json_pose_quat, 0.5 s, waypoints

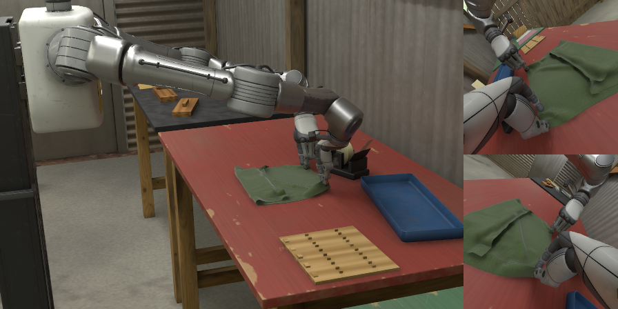R 713 -117 35, 0 0 -100, 7 100 0, 0, tips 18 44 133, 19 58 134, 7 49 68, -11 47 60. L 731 93 16, 0 0 -100, 7 100 0, 10, tips 15 -32 134, 16 -69 135, 6 -47 80, -11 -44 72. Base. Camera 49 -1749 680, 23 92 -31, 97 -25 -4
{"right": {"position": [0.713, -0.117, 0.035], "rotation": [0.002, -0.033, -0.999, 0.001], "gripper": 0.000, "thumb": [0.018, 0.044, 0.133], "index": [0.019, 0.058, 0.134], "middle": [0.007, 0.049, 0.068], "ring": [-0.011, 0.047, 0.060]}, "left": {"position": [0.731, 0.093, 0.016], "rotation": [0.000, -0.034, -0.999, 0.001], "gripper": 0.010, "thumb": [0.015, -0.032, 0.134], "index": [0.016, -0.069, 0.135], "middle": [0.006, -0.047, 0.080], "ring": [-0.011, -0.044, 0.072]}, "base": [0.000, 0.000, 0.000]}

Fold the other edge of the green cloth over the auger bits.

{"right": {"position": [0.714, -0.117, 0.035], "thumb": [0.021, 0.072, 0.120], "index": [0.023, 0.032, 0.120], "middle": [0.007, 0.048, 0.068], "ring": [-0.011, 0.046, 0.061]}, "left": {"position": [0.731, 0.088, 0.014], "rotation": [0.001, -0.034, -0.999, 0.000], "gripper": 0.002, "thumb": [0.016, -0.038, 0.134], "index": [0.017, -0.062, 0.135], "middle": [0.006, -0.047, 0.081], "ring": [-0.011, -0.043, 0.071]}}
